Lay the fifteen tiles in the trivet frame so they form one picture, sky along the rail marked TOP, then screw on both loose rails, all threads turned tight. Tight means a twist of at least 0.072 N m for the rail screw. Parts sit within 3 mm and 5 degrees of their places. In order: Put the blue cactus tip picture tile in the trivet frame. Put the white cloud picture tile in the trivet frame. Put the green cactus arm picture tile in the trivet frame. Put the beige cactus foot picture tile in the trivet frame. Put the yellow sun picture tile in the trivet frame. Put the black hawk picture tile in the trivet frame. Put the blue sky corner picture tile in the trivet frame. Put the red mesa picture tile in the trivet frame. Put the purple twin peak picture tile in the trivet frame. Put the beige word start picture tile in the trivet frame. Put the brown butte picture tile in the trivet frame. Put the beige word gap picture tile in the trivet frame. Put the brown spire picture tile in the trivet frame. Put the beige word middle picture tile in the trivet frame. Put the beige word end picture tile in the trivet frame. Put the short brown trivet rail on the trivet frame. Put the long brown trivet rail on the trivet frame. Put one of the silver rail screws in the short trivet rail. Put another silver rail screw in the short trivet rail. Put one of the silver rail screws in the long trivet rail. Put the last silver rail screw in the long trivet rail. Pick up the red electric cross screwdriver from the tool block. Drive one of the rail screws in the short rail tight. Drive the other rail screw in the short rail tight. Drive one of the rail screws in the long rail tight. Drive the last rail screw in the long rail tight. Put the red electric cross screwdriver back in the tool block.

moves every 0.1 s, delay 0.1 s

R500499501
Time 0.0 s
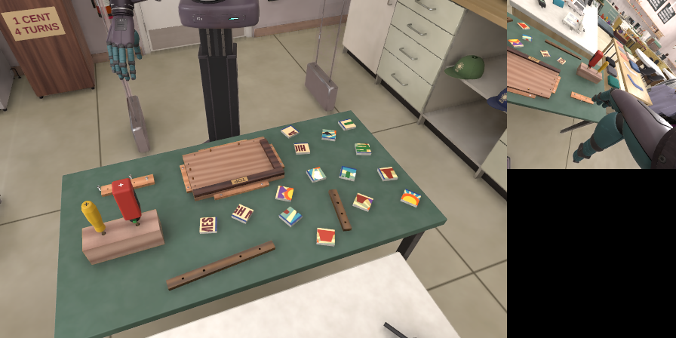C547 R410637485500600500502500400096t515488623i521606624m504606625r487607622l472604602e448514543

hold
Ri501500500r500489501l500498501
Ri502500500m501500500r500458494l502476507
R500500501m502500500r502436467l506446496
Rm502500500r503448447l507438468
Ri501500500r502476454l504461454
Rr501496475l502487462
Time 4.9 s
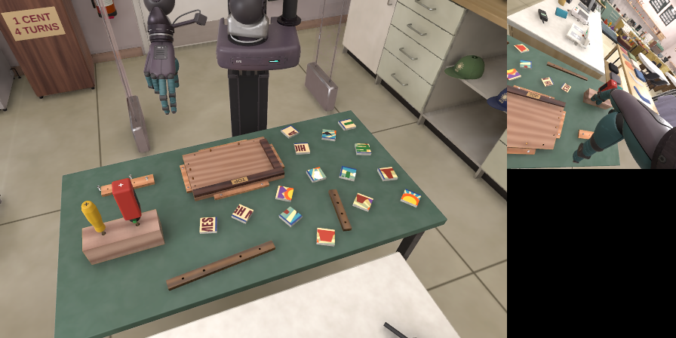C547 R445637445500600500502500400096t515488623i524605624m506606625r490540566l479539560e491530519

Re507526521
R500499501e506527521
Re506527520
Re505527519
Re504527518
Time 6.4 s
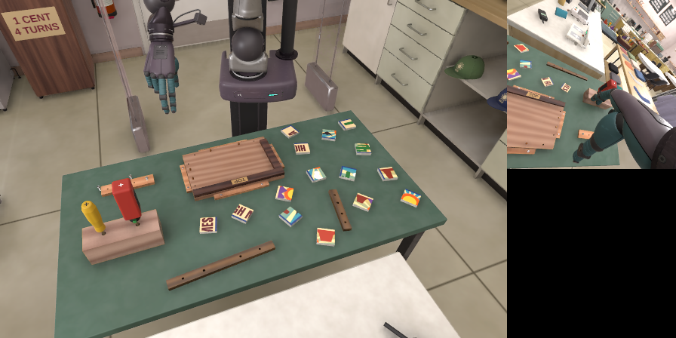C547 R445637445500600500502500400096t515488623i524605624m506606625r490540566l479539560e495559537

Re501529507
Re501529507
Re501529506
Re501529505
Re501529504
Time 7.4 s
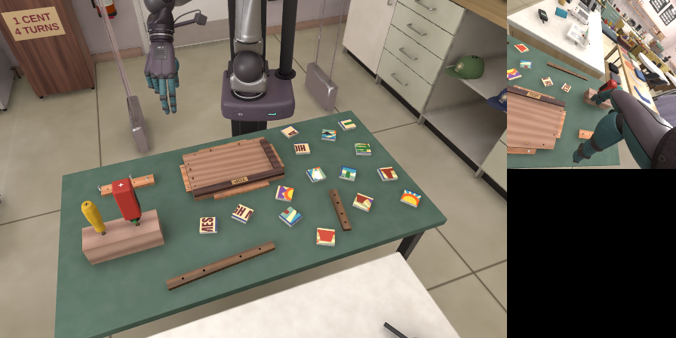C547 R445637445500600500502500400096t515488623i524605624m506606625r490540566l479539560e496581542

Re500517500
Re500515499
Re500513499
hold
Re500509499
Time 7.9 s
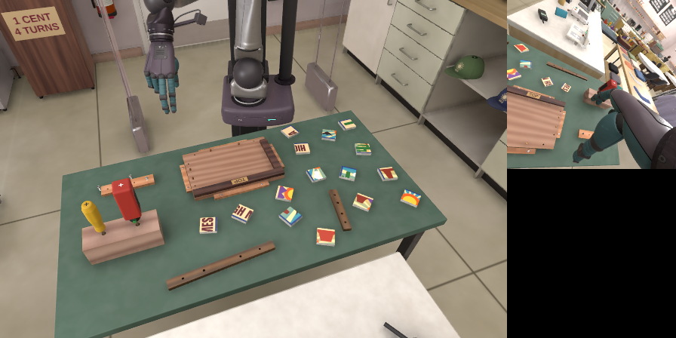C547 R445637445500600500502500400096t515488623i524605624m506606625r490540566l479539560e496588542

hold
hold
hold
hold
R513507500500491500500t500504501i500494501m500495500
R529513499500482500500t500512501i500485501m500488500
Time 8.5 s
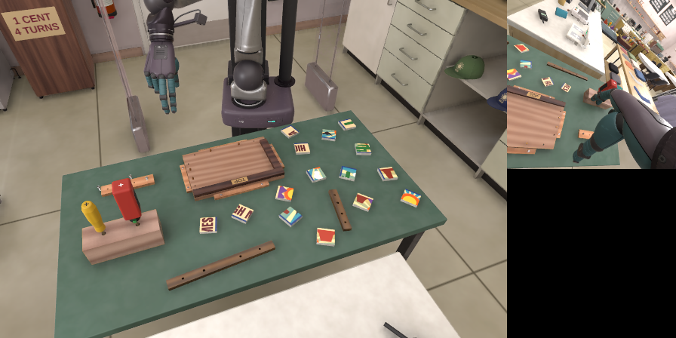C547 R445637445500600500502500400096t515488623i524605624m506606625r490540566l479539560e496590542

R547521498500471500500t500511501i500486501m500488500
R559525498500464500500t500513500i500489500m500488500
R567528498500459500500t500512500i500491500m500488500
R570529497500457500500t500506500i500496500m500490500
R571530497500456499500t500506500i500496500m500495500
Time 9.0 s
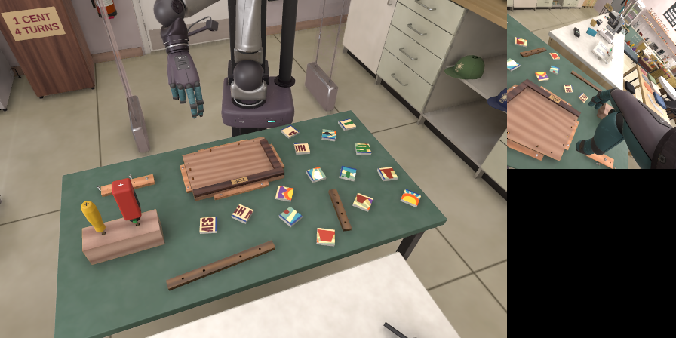C547 R464645444499600500541501409066t515506624i524586626m506588625r490540566l479539560e496590543

R571530497500456499500t500505500
R571530498500456499500t501517499i500493500m500495499r500501498l500500498
R571530498500456499500t500505500i500498500m500496500r500501500l500500499
R570530498500457499500t500497500i500501500m501500500
R570531498500457499500i500503500r500500501l500500501
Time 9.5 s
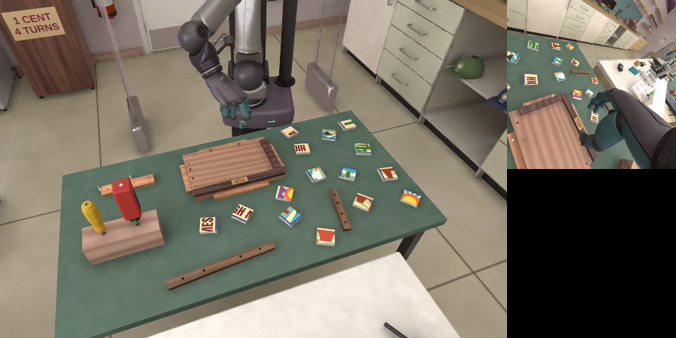C547 R489655443499600500581501441048t516518624i524580626m506581625r490540565l479539559e495590537

R571530498500457499500m500502500
R571530498500456499500
R571530498500456499500
R570530498500456499500e516512454
R570530498500456499500
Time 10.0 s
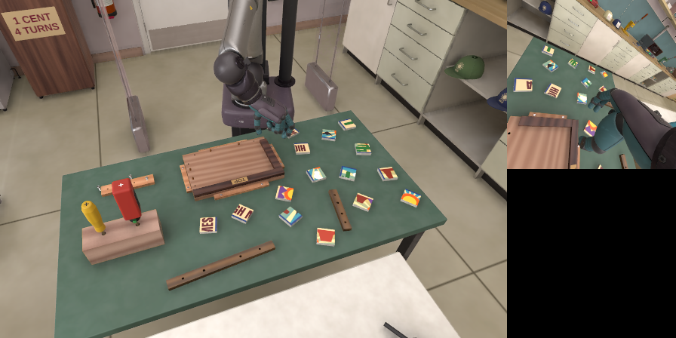C547 R515667442499600500600501495058t515510624i524583626m506583625r490540566l479539560e497591523

R571530499500456500500
R571530498500457500500
R571530498500457500500
R570530498500457499500
R570530499500456499500
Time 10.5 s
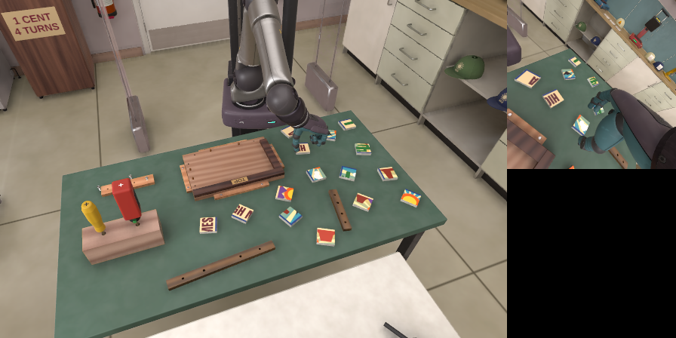C547 R545680440499600500583501555058t515510624i524583626m506583625r490540566l479539560e508599500

R570530499500457499500
R567530499500458499500
R557530499500465499500
R544529499500472499500
R527523500500483500500e528525485
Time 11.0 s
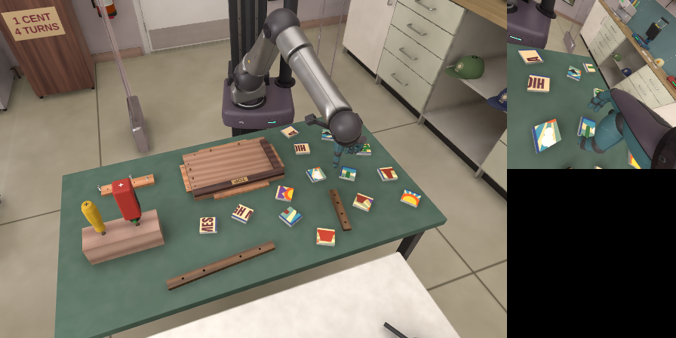C547 R571691439500600500543500590058t515510624i524583626m506583625r490540566l479539560e523614484

R514516500e520515494
R505508501
hold
hold
hold
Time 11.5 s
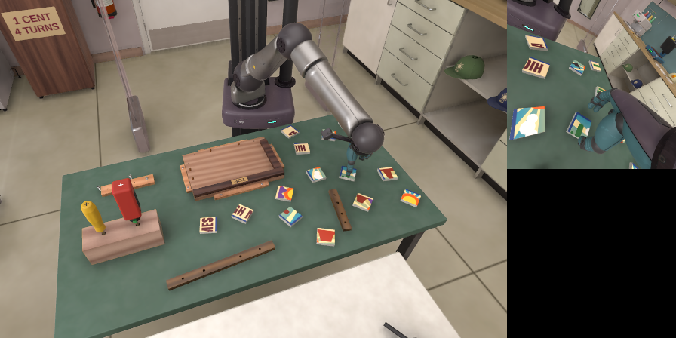C547 R576697439499600500533500595058t515510624i524583626m506583625r490540566l479539560e528617483

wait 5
R498499502
R498498502
hold
hold
hold
R498508499499499499500
R498517498
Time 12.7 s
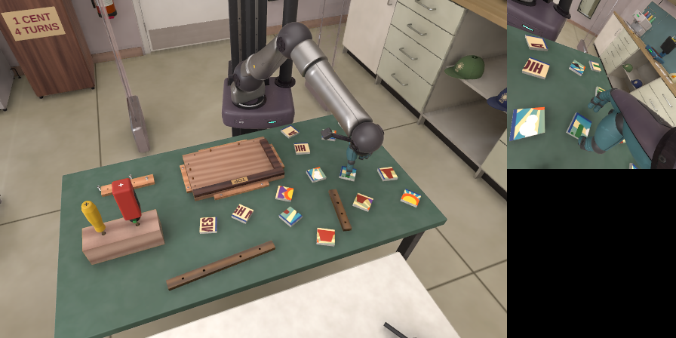C547 R576696439500600500533500594058t515510624i524583626m506583625r490540566l479539560e528617483

R498522498
R498522499
R499515500
hold
hold
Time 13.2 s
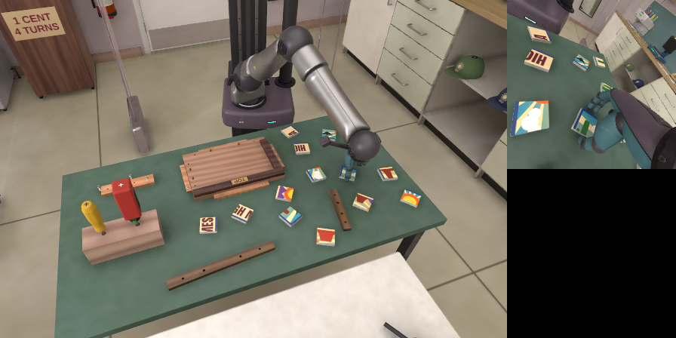C547 R575704438500600500532500595058t515510624i524583626m506583625r490540566l479539560e529619481

R499500501500500500500
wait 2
R499500500
R499501501e505502501
hold
R499501501
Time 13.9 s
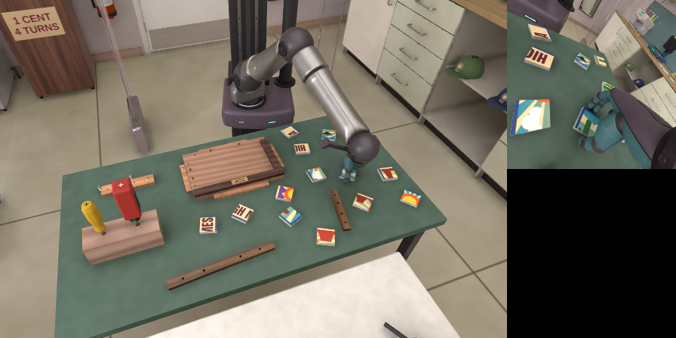C547 R575704438500600500532500595058t515510624i524583626m506583625r490540566l479539560e530619481

hold
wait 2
Rt500506500i500490500m500490500
hold
Ri500494500m500495500
Rt500504500i500495500m500497500
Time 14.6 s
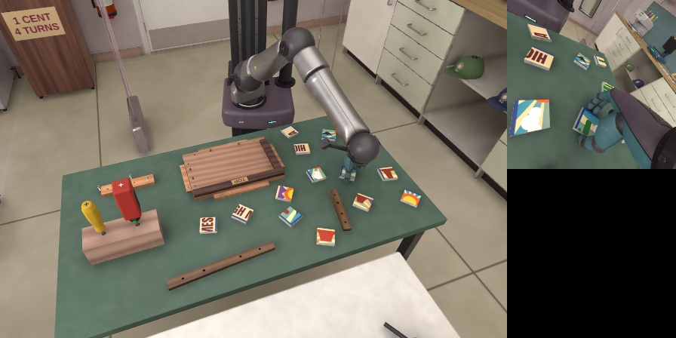C547 R575704438500600500532500595049t515514624i524579626m506576625r490540566l479539560e530620481

Ri500498499
Rt500509499i499495499m500494499r500500497l500500498
Rt500514498i499493499m500493498l501500497
Rm500493498r500500497
R499494501t501515498i500493499m500491498r500500497l501501497
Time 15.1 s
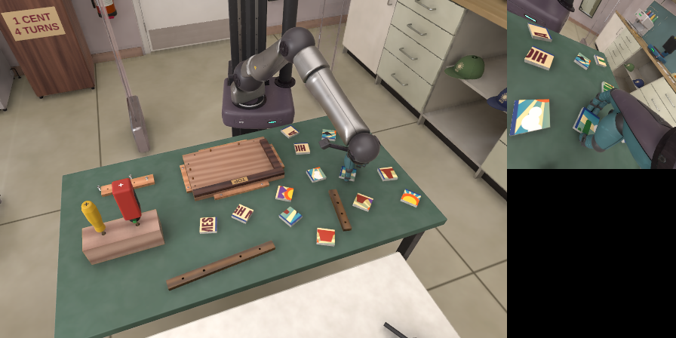C547 R575704438500600500532500595044t515516624i523575625m506575625r490540564l479539557e530620482

R499483501r500500497
R494471502500505500500l500500498
R484462503500515500500r500500497l500500498
R473466504500526500500
R465476505500535500500r500501497l500501498
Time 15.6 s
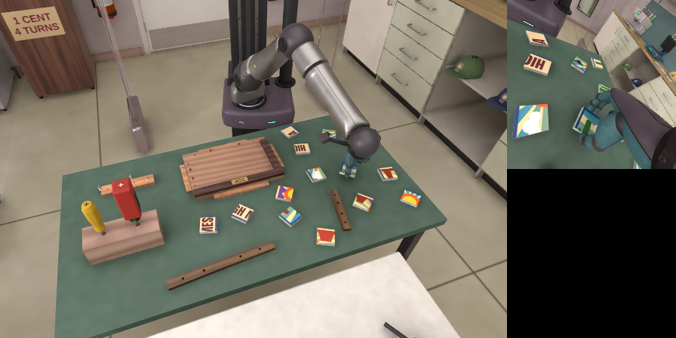C547 R573697438500600500539500592043t515516624i524575625m506574625r490540560l479540554e526614486

R460487506500540500500
R457494507500543500500
R456498506500544500500r500501498l500501499
R456499507500545499500
R456499506500545499500
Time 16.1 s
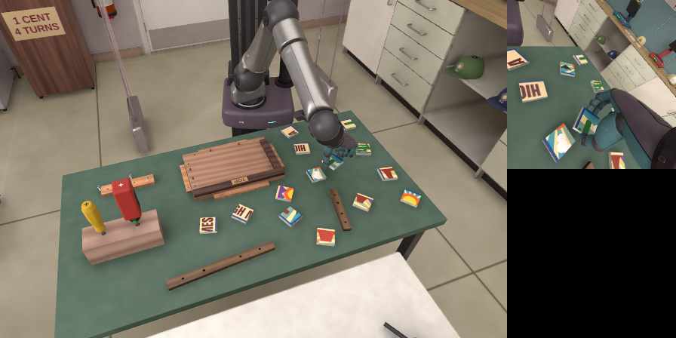C547 R560692440500600500576500564043t515516624i524575625m506574625r490541557l478541552e517604495

R456499506500545500500r499501499l500501499
R456499506500544500500
R456499507500544500500
R456499507500544500500
R456499507500545500500
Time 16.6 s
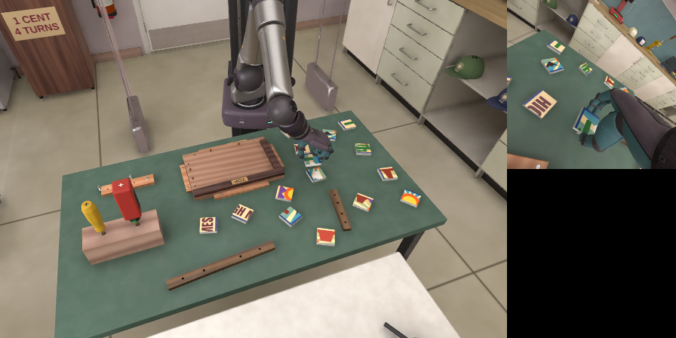C547 R544692442500600500599500511043t515516624i524575625m506574625r490542556l478542551e508595510

R456499506500545500500
R456499506500545500500
R456499507500544500500
R456499507500544500500
R456500507499544500500
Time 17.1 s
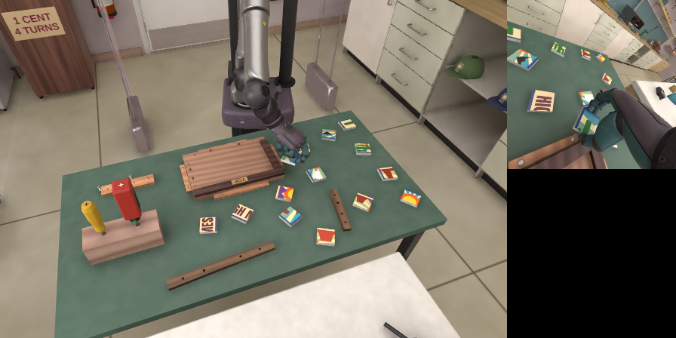C547 R526692444500600500586500449043t515516624i524575625m506574625r490542556l478542551e499590529

R457500506499544500500
R458502506499543500500
R460504505500540500500
R468506504500532500500
R479507502500521501500
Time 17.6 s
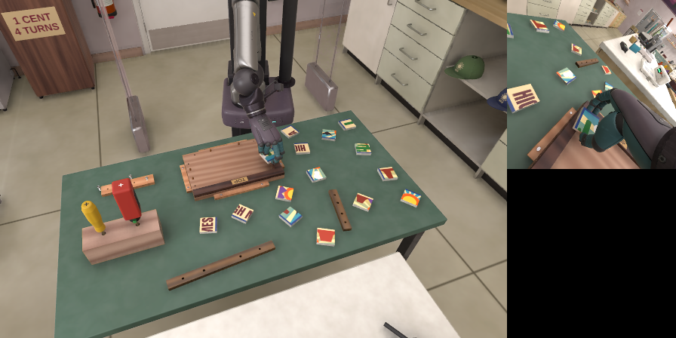C547 R510693447501600500545500411043t515516624i524575625m506574625r490542556l478542551e493590542

R490506501
hold
hold
hold
hold
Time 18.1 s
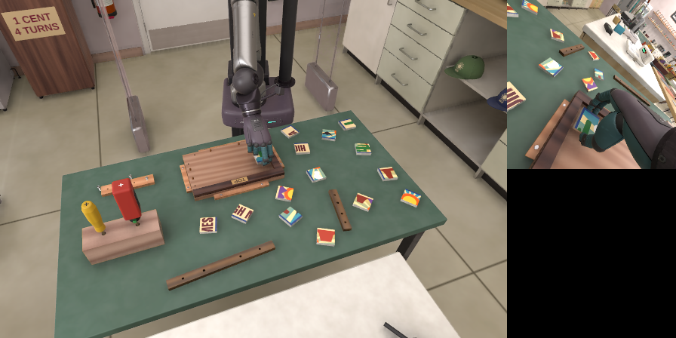C547 R506695447500600500533500405043t515516624i524575625m506574625r490542556l478542551e492590542

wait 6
R500500500
hold
hold
hold
R499504499
R498508497500499499500
R498513497
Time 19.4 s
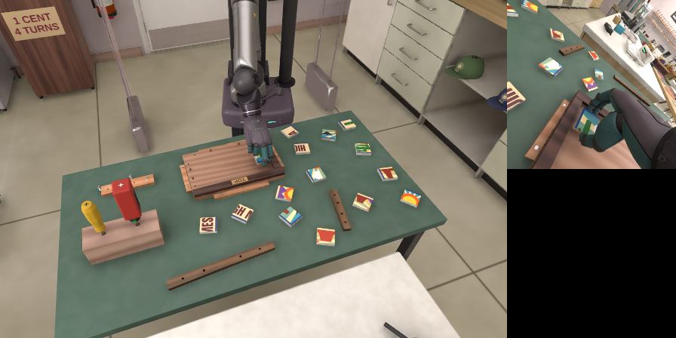C547 R506696447500600500533500405043t515516624i524575625m506574625r490542556l478542551e493590541

R499514498
R502512501
R503508502
R503505502
hold
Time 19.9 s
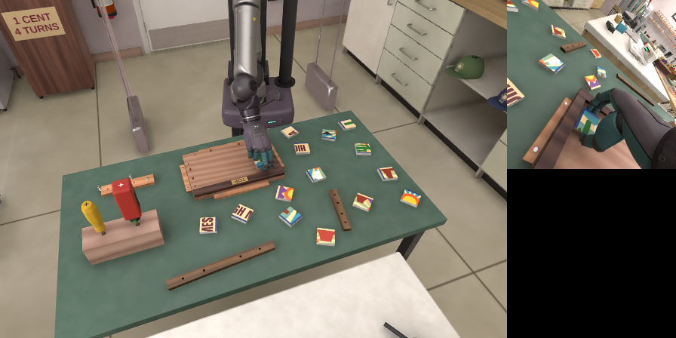C547 R507700446500600500533500406043t515516624i524575625m506574625r490542556l478542551e495590537

hold
hold
hold
R500501502t500508499i500497500m500496499
Rt499500500i500500501m501500500
R500500503498500499500t500498500i500502500m500502500
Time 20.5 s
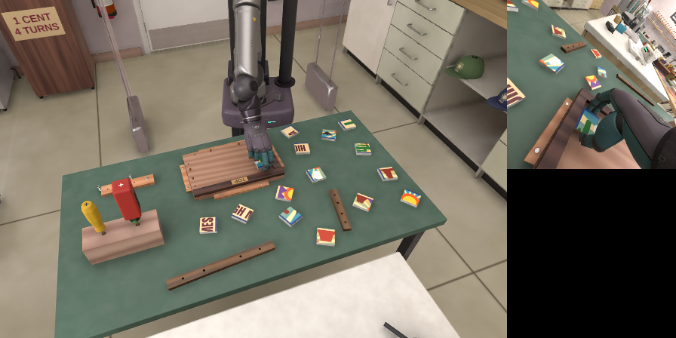C547 R507700446501600499533499406044t515515624i524575626m506575625r490542556l478542551e495590537

R500499502495500498500t500496500i500504500m500504500
R500497502491500497500t500493500i500508499m500509500r500499502l500499501
R499496502488500496500r500498506l501498505
R500496501488501496500t501493500m500505500r500499505l500499503
R500496497489501496500r500499503l501498506
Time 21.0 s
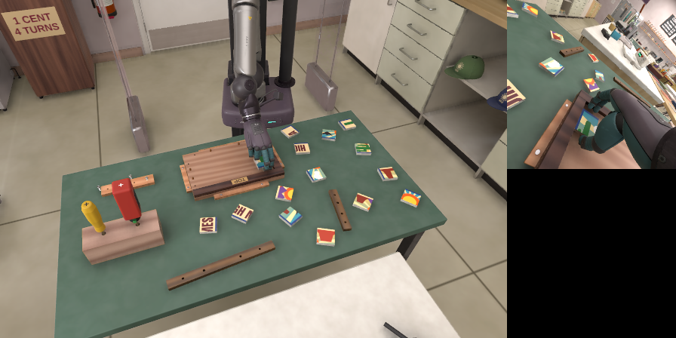C547 R508699446504599489533488406058t514510624i524583625m506583625r490541560l478540554e493590540

R501497493492501498500r500500502
R503499489r500500502
R505500487r500500502
R505500486t501504500r500500502l500500502
R504500489t501507500r500500502
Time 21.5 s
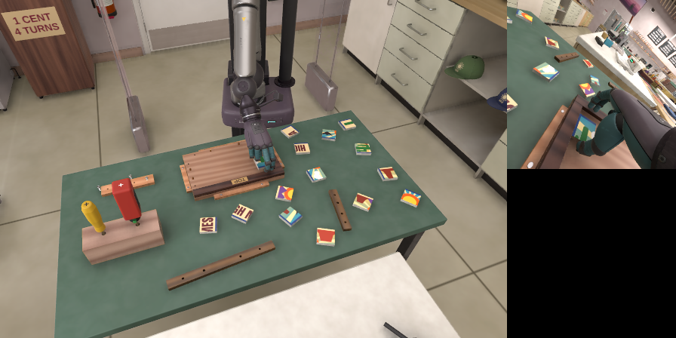C547 R509698443506598483532482407067t515501624i524584625m506584625r490540563l478539559e495590538

R503500491t501509501r500500502
Rt501510501r500500502
Rt500511501
R499500501t500512500
R497500505t500512500
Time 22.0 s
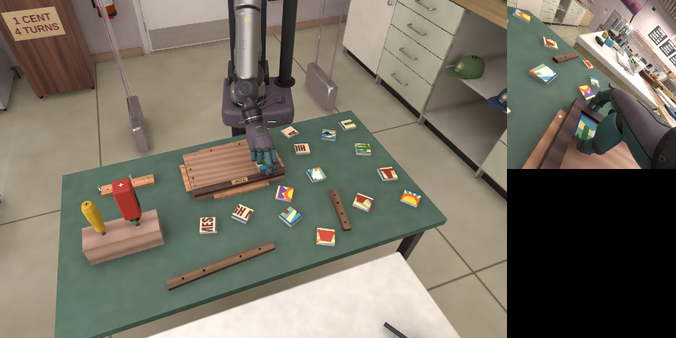C547 R510699441505598483532482407063t515506624i524584625m506584625r490540566l478539560e496590536

R496497508t501511500
R496493508
R497487506500500499500
R498481503502500500500t500497500
R500479501504500501500t499495500
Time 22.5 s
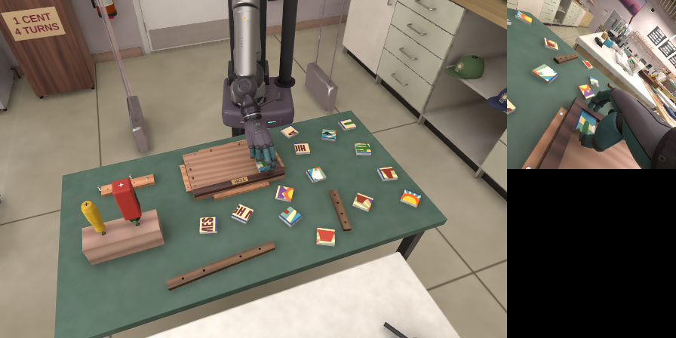C547 R509696443506598483532482407052t516516624i524584625m506584625r490540566l478539560e493590541

R500478500505500502500t499494500
R499482499
R498488499503501502500
R498494500
hold
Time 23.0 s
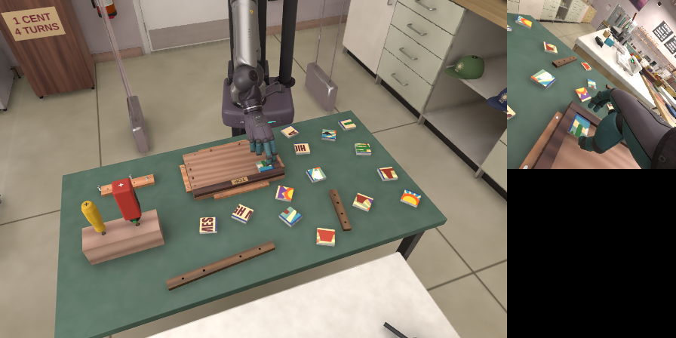C547 R509690443504599488532487406058t515510624i524584625m506584625r490540566l478539560e492591545

hold
hold
hold
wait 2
R501499499499500499500
R503498496498499499500
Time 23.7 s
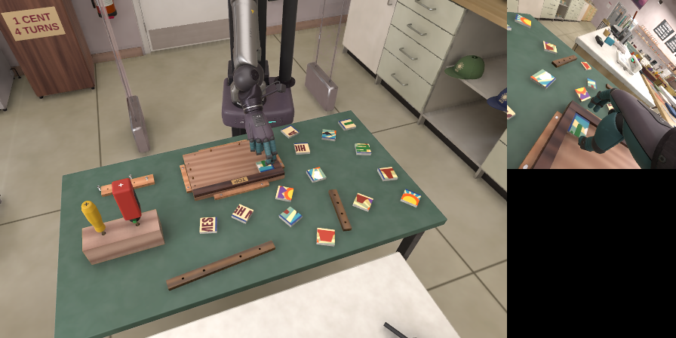C547 R509690443504599488532488406058t515510624i524584625m506584625r490540566l478539560e492591545

R506496493497499499500
R510494489496499499500
R513492485494499499500
R516490482493500499500
R518489480492500499500
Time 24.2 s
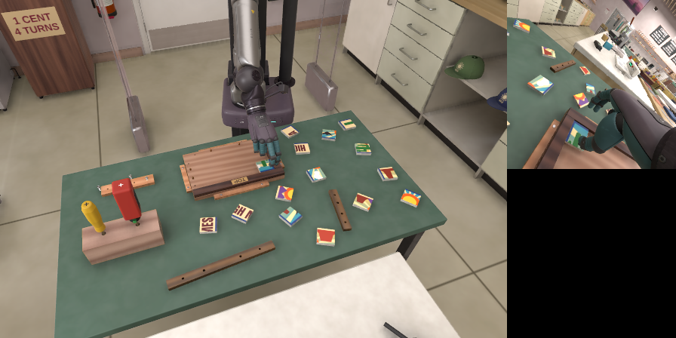C547 R513688438505598483533482407058t515510624i524584625m506584625r490540566l478539560e492590543

R520489479492501499500
R521490478492501500500
R522491478493502500500
R522493480494503501500
R523496483496503501500
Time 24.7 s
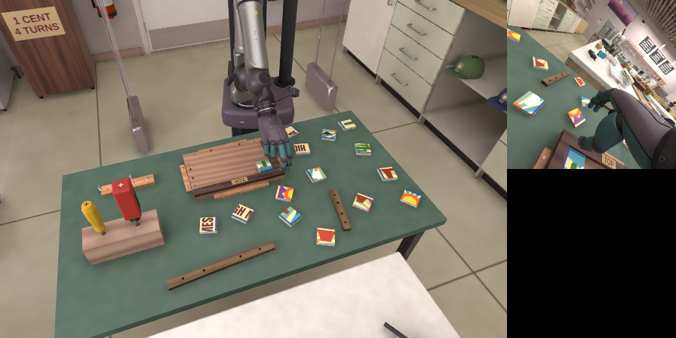C547 R520684429505596473531473409058t515510624i524584625m506584625r490540566l478539560e494590538

R523499486498503502500
R524503490500503502500
R525506494502503502500
R526509499505503502500e506501484
R526512503508502502500e505502484
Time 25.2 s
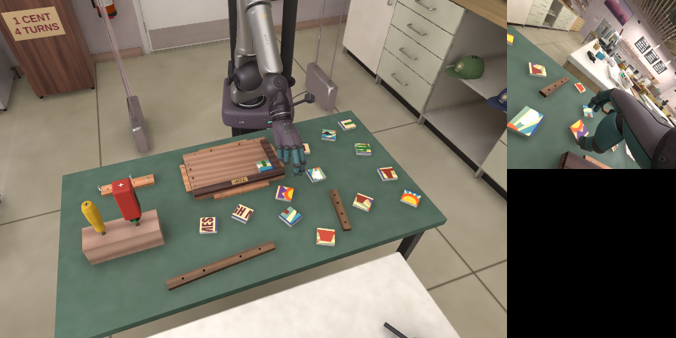C547 R530686425501596473528474408058t515510624i524584625m506584625r490540566l478539560e499589531

R527515508510501502500e504505486
R531517514513499502500e505504486
R533518518514498501500e507502486
R531517519513497501500e507502488
R528515519512497500500e507502489
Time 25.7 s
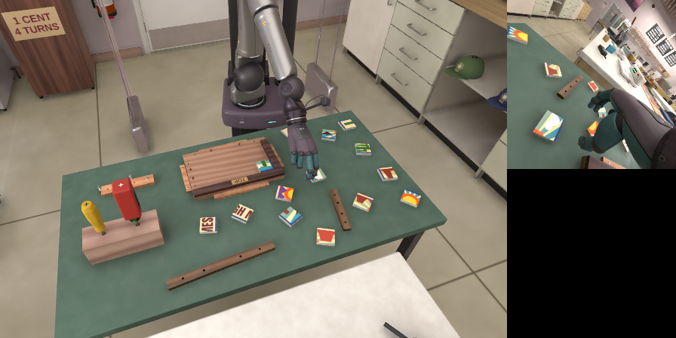C547 R540692429499599487529487405058t515510624i524584625m506584625r490540566l478539560e501591526

R524513518511496499500e506502491
R521511517509496499500
R517508514507497499500
R513506511505498499500
hold
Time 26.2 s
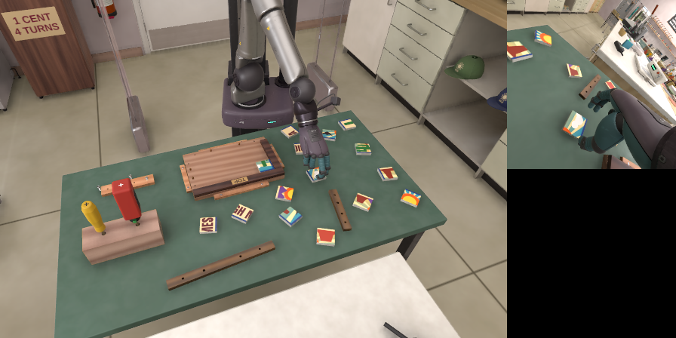C547 R549696435500600498533498406058t515510624i524584625m506584625r490540566l478539560e502592523

R503502504502499500500
hold
hold
hold
hold
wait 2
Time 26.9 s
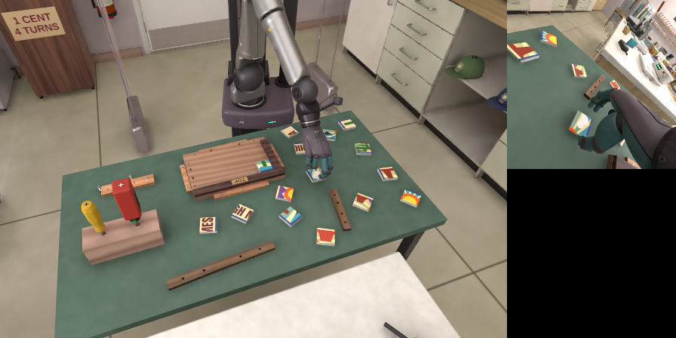C547 R549697436500600500533500406058t515510624i524584625m506584625r490540566l478539560e503592523

hold
R498499501
hold
hold
R499499501
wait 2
R499508501
R499516501
R499523501500500499500
R499522501
R499516501
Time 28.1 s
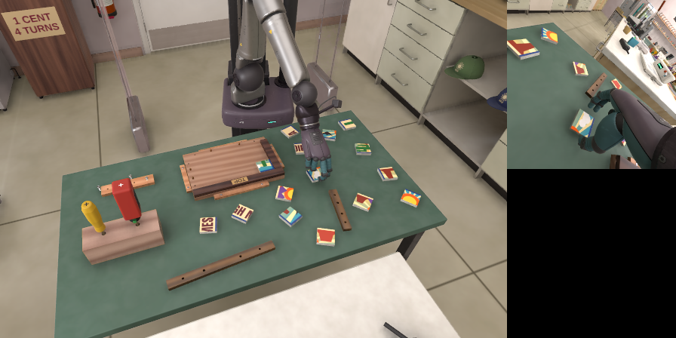C547 R549701436500600500534500406058t515510624i524584625m506584625r490540566l478539560e505592520

hold
hold
hold
hold
hold
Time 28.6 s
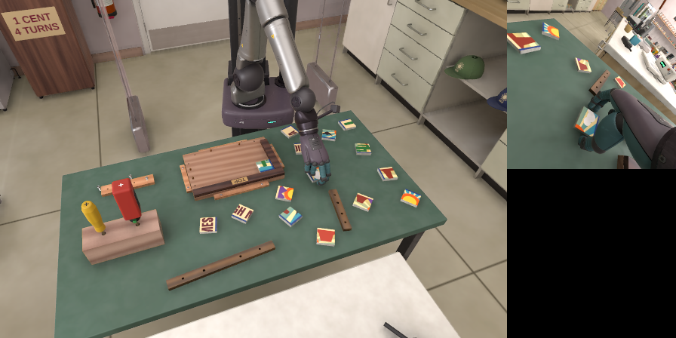C547 R549704436500600500533500406058t515510624i524584625m506584625r490540566l478539560e506593519

Rt500505500i500494500m500494500
Rm500490500
Rt500505500m500495500
Rt500504500i500495500m500495500
Rt500504500i500495500m500497500
Rt500504500
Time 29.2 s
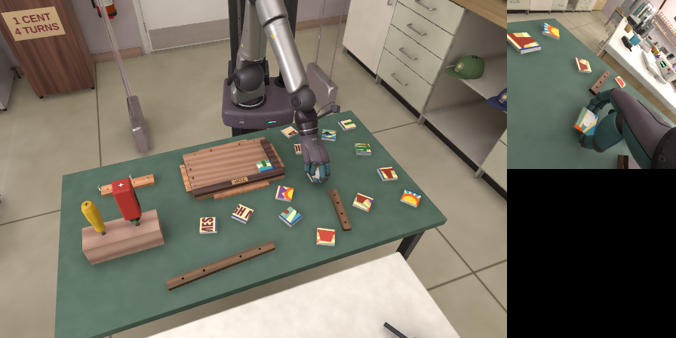C547 R549704437500600500533500406046t515514625i524575625m506575625r490540566l478539560e506593519

Rt500503500i499500501m500499500
Rt501509499i499498500m500497499r500500498l501500498
Rt501514498i499495499m500495498r500500497
Rt501515498i499494499m500494498l501501497
R499498500t501516498i500492499m500492499r500500497
R499488500m500492499r500500497l501500497
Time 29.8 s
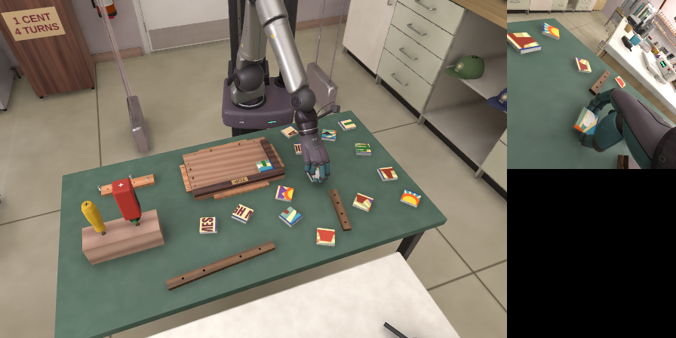C547 R549704437500600500533500406044t515516624i523575625m506575625r490540563l479540557e506593519

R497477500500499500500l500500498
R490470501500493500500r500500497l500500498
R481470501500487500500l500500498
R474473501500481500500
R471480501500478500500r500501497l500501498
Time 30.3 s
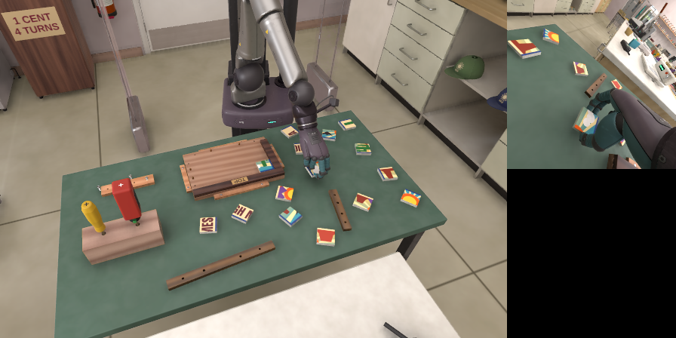C547 R546697437500600500540500408043t515517625i524575625m507575626r490540559l479540554e498591523

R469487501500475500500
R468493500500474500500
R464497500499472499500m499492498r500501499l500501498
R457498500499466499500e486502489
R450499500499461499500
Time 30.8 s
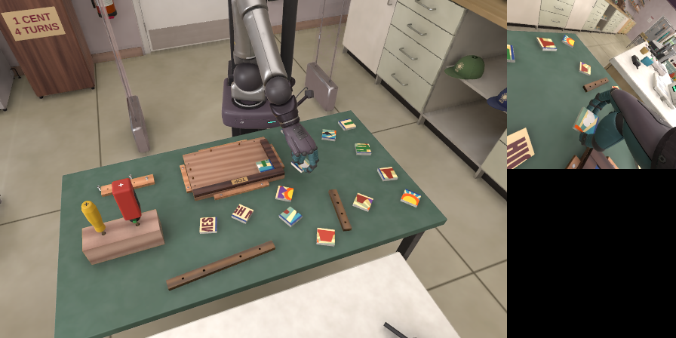C547 R534693437499600501567501426043t515517625i524575625m506575626r490541557l478541552e491591524

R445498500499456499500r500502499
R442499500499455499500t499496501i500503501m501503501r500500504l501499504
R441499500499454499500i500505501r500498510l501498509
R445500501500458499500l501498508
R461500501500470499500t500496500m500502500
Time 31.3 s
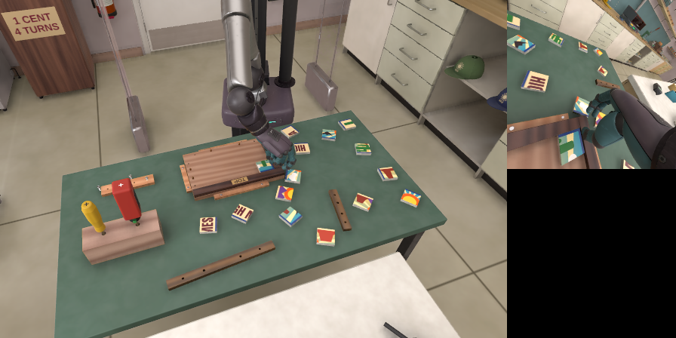C547 R516692437500600500594500467032t515524624i524572626m506571625r490541560l479540555e485593516

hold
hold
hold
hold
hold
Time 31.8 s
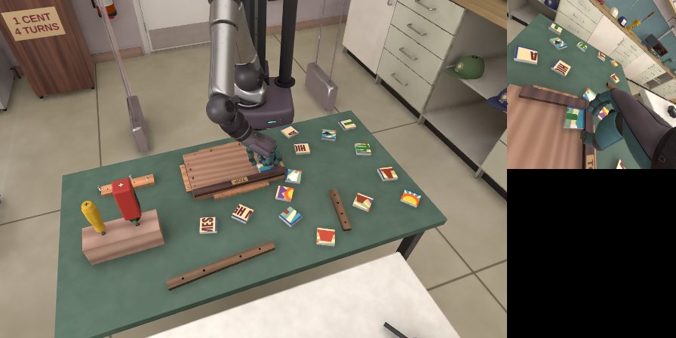C547 R506693437501600500600499493038t515520624i524573626m506573625r490540566l479539559e479596510

R505499501500511500500t500494500i500506500m500506500
R511499500500523500500t500490500i500510500m500510500
R517499500500534500500
R520499500500539500500
R520500500500541500500
R520500500499541500500
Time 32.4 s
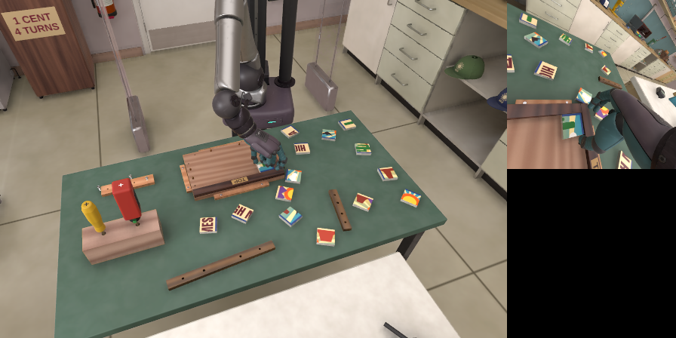C547 R511693436501600500592500461057t515511624i524583626m506583625r490540566l479539559e485593518

R520499500499541500500
R520499499499541500500
R519499500500539500500
R518499500500537500500
R517499500499534500500
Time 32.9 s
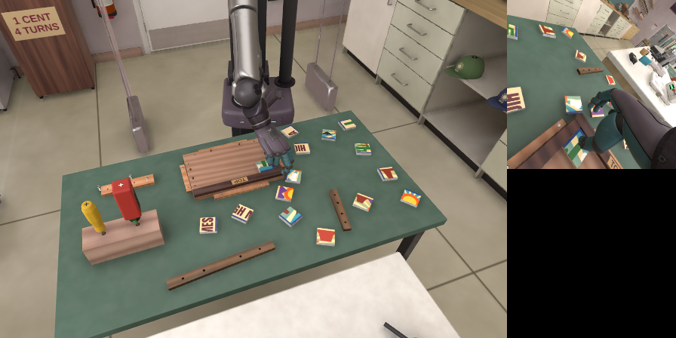C547 R519693436500600500559500419058t515511624i524583626m506583625r490540566l479539559e492590528

R516498499499531500500
R515498499499528500500
R514498499499526499500e510500503
R513499499499525499500e510500501
R513499499499526499500e512500499
